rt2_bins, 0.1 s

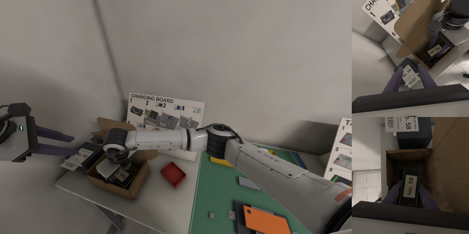R 493 119 887, 24 23 -94, 68 -74 -1, 58. L 551 249 1048, 43 -32 -85, -88 -36 -31, 52. Base. Head -18 35. Camera 154 -27 1381, 78 -25 -57, -31 -95 0

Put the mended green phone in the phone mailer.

0 128 128 126 128 127 128 119 128 128 128 128 128 128 152 128 128 128 128 128
